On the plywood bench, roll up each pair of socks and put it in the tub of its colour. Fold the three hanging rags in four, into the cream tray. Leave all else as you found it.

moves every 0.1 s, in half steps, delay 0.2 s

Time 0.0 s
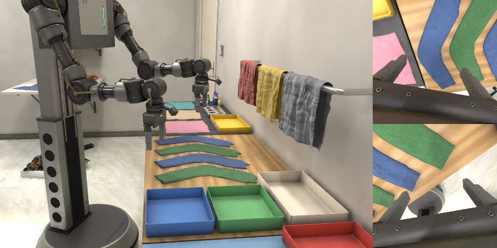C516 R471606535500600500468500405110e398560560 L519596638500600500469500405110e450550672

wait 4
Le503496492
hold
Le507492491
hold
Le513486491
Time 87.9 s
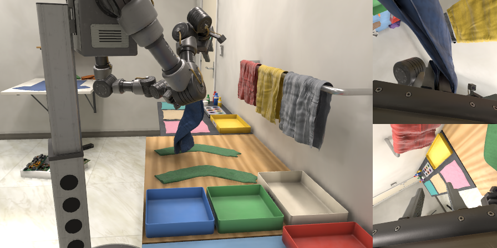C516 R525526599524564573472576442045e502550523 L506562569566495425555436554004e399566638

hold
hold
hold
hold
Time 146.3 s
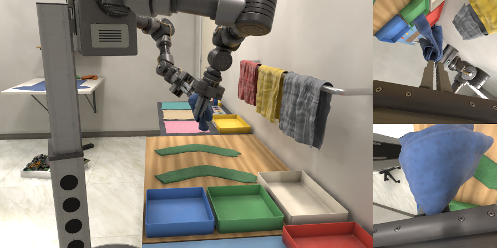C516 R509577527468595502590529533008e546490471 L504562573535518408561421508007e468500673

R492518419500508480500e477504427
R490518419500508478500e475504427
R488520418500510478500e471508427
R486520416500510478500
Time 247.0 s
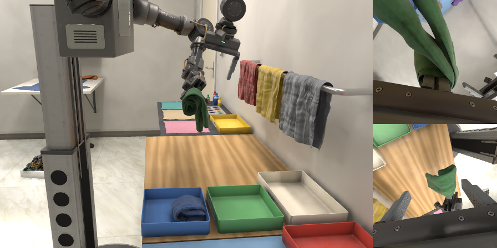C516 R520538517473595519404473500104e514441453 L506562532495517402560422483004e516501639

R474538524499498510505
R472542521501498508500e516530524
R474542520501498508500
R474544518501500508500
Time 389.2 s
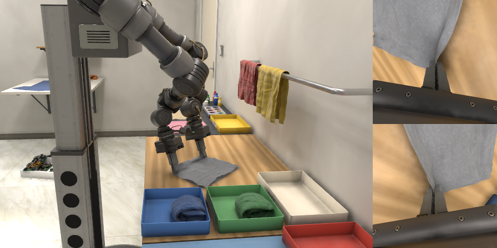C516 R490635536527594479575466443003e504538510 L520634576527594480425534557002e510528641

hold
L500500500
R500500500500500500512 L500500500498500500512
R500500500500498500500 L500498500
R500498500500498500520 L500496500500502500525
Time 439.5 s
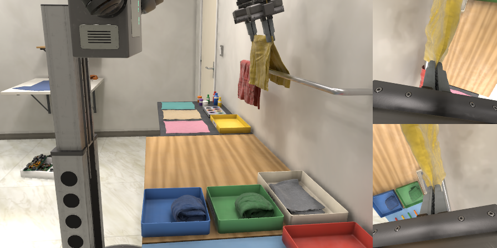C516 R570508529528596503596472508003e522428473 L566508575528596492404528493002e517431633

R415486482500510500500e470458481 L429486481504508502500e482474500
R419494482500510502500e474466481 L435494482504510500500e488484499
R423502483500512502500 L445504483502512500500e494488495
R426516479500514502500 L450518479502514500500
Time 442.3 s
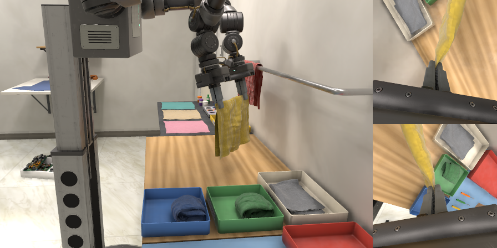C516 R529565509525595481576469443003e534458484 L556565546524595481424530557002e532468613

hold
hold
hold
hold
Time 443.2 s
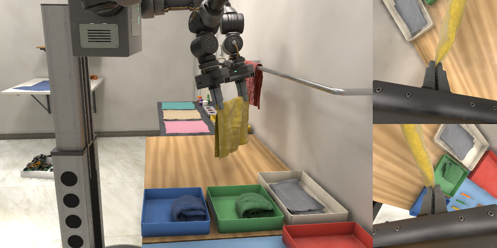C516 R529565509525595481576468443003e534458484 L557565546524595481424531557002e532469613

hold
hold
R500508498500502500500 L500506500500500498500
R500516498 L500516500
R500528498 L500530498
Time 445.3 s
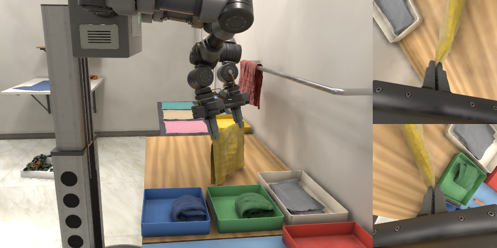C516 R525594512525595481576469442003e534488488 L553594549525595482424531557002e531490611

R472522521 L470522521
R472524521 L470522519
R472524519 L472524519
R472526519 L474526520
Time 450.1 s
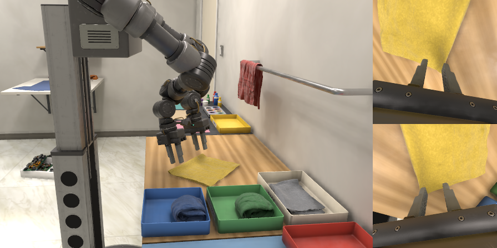C516 R492625537523596486581473448032e512531506 L517625576522596485419527552034e511525642

R532488485505470507500 L486486499501470508500e508500481
R538490484505466507500 L484490496501466508500
R542490484505462507504 L487490493499464508505
R546492484504462504500e533462449 L485492489499464508500
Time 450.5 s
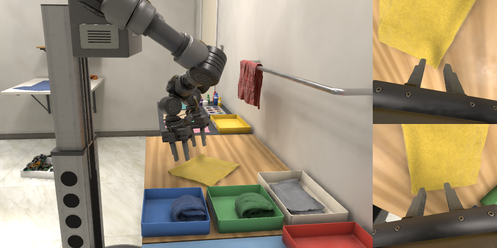C516 R498622534520598494591479464037e519526496 L515622576519598491409521535037e512525639

R546494486504460504503e531460453 L485494489499462506500
R545494490504460504500e527464452 L485496487499462506500
R545496492503460506500e519476446 L485498487497460506504
R543496496503462506500 L485498485497462506500
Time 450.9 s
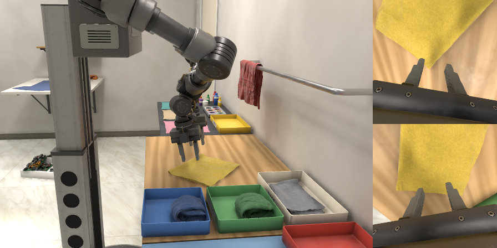C516 R507621532518598501598482489044e525519487 L512621574516598494402517511042e512527635

R541498496503464506505 L487498485497464506503
R536500499501464506500e507488469 L487500485497466506500
R534502501501464506500e503496470 L487502485497466506500
R534504503501466506500e502498480 L488504483497466506500
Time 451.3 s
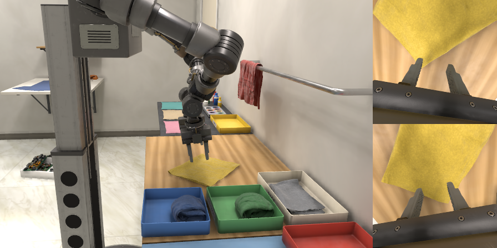C516 R515620531513599507598487513049e527515479 L510620571514599496402513487049e511530632

R534506503501466506504 L490506483497466506505
R532508503499466506500 L492510483497466506500
R529510507499466506503 L492510481495468506500
R529512509497466506500 L494512479496468504500
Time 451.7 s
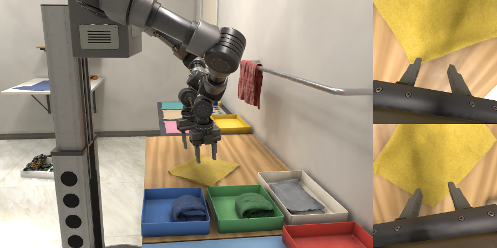C516 R521622531506599510593491535053e528514477 L507622568510599497407509464054e510533628

R529514511497466506500 L494514479496466504504
R529516511498466504500e496504520 L494516479498466504500
R527518511500466504505e492514515 L496518480496466504503
R525520510498466504500e490518521 L496520478496466504500
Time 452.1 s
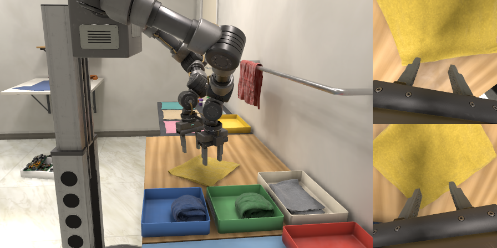C516 R527624534501600509583494555056e528513481 L506624564508600497417505444058e508537625

R523520510497466506500e489522527 L498522478496466502500
R521522514497466506500e488520539 L498522476496466502500
R521524512498468504504e486520539 L500522480496468502505
R517522514498472502500e484518537 L500520482496472502500
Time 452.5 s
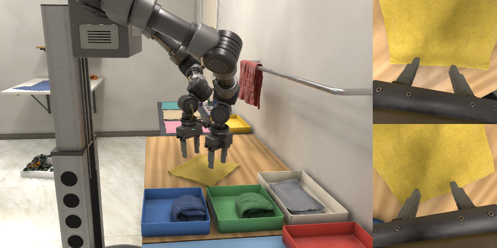C516 R532628535495600508569498572061e526517486 L506628560507600496432502427061e505541622

R511516509498478502500e487518527 L501516486496478502500
R506508505498488500500 L501508492
L500504496500496500500
R500500500
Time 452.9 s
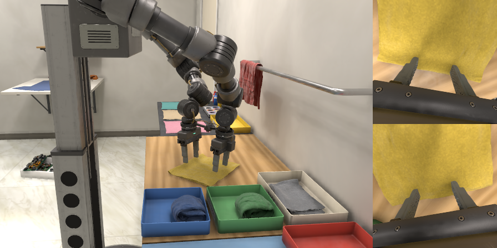C516 R534631537493600506557500582065e524520491 L506631557507600495443500418066e503543620

hold
hold
R500504502 L500504502
R498510502 L500510502
R496518504 L498518504
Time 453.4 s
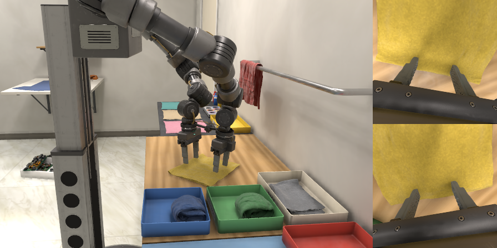C516 R534632537493600505557500582065e524520492 L506632557507600495443500418066e503543620

R494520503 L496520504
R496520504e485524505 L496520504
R496516502e486522501 L498514502
Re490514499 L500508500
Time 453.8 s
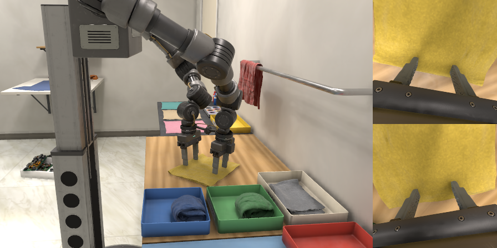C516 R533635538493600505557500582065e522523493 L505635557507600495443500418066e502545620

hold
hold
hold
R500500500 L498502500
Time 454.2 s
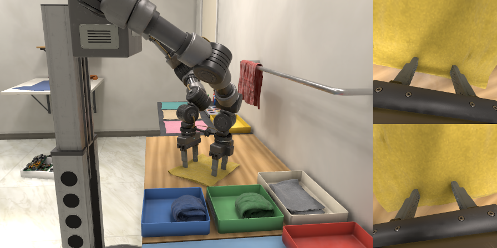C516 R533636538493600505557500582065e520525493 L505636557507600495443500418066e501545620

R500502500
R500504500 L500504500
R500506500 L500506500
R500506500
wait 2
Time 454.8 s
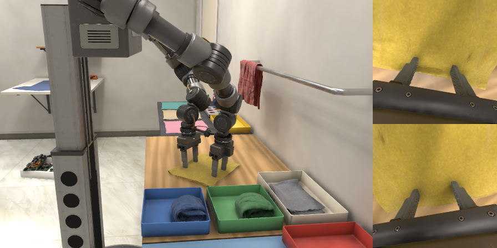C516 R533637538493600505557500582066e520525494 L505637557507600495443500418066e501545620

hold
R500506500500500502492 L500504500500500500492
hold
R500504500 L500504500500500500492
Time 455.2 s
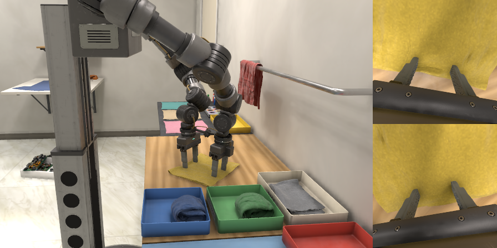C516 R533637538493600505557500582065e520526494 L505637557508600495443500418066e501545620

R498504500
L500504500500500502497
hold
R498504500500500500492 L500504502500500500494
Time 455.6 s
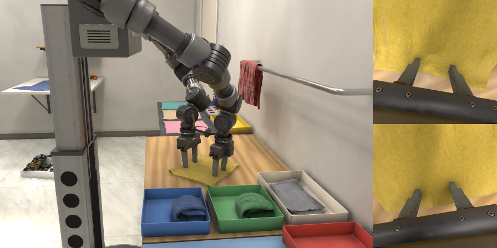C516 R533637538493600505557500582058e520526494 L505637557507600495443500418056e501545620

hold
R498504500500500500497 L500506500500498500497
hold
R500504500500500502494 L500504500500500500493
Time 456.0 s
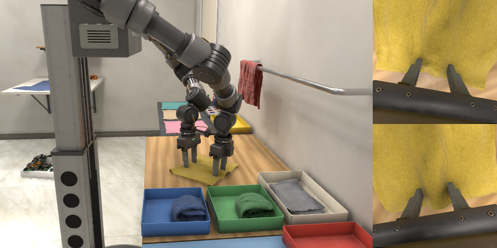C516 R533637538493600505557500582048e520526494 L505637557507600495443500418048e501545620

hold
R500506500500500500497
hold
R498504500500500500494 L500504500498500500491
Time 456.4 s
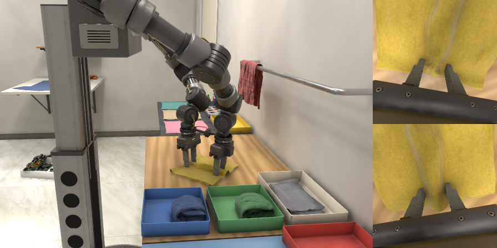C516 R533637539493600505557500582039e520526494 L505637557507600495443500418041e501545620

hold
R498504500500500502497 L500506500
hold
R500504500502500500494 L500504500500500500492
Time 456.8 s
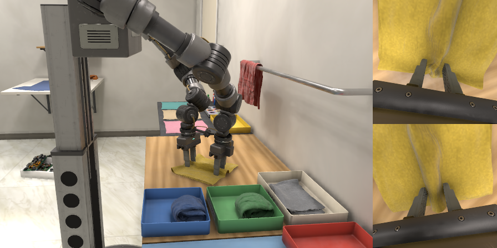C516 R533637538493600505557500582031e520526494 L505637557508600495443500418033e501545620

hold
R500506500500500500497
hold
R500504500500500502494 L500504500500500502490
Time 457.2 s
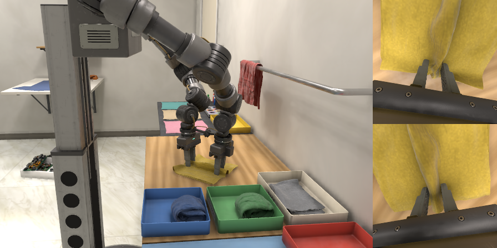C516 R533637539493600505557500582023e520526494 L505637557508600495443500418025e501545620

hold
R500504498500500500497
R498506498500500500500
R498504498500500500494 L500504500500500500493
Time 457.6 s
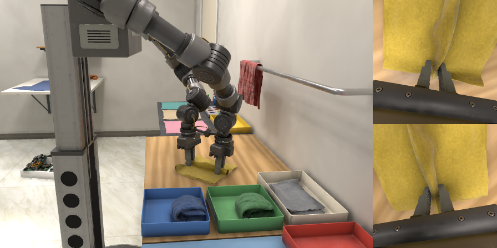C516 R533637539493600505557500582016e520526494 L505637557507600495443500418016e501545620

hold
R500506500
hold
R500504500500500500493 L498506500498498500495
L500506500498498500495
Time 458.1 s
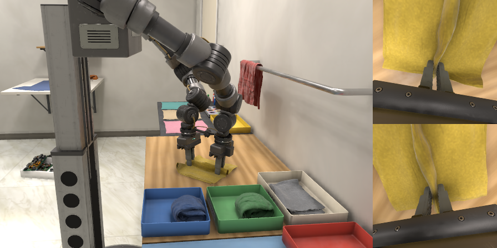C516 R533637539493600505557500582014e520526494 L505637557507600495443500418009e501545620

L500506500500500500500
R498506500 L500504500
hold
hold
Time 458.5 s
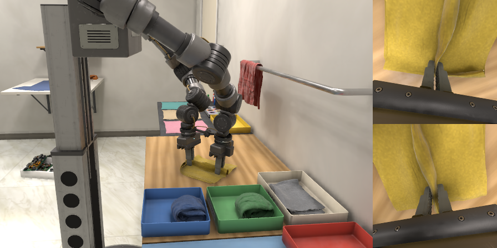C516 R533637539493600505557500582013e520526494 L505637557507600495443500418005e501545620

R500504500
hold
L500506500
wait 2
R500502500
R500500500500500502510
R500498500500500502507
R502496502500500500513
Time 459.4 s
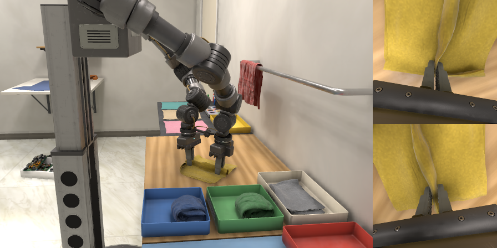C516 R533637539493600505557500582013e520526494 L505637557507600495443500418005e501545620

R505496507
R507498509
R505500509
hold
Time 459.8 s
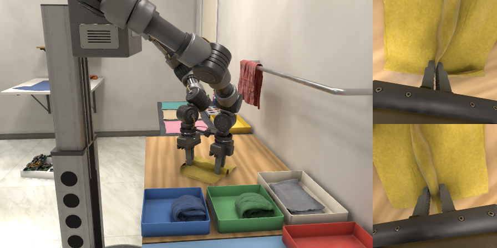C516 R534636539493600505557500582030e520525495 L505637557507600495443500418005e501545620

hold
hold
hold
R500504500
R500506500
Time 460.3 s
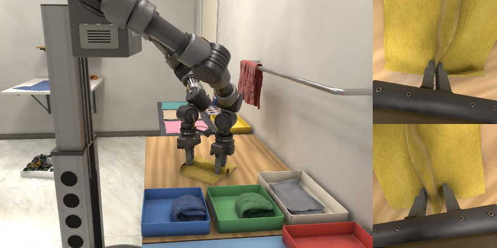C516 R534636540493600505557500582031e520525496 L505637557507600495443500418005e501545620

R500508500
R500506500
R500506500
R500506500500500500494
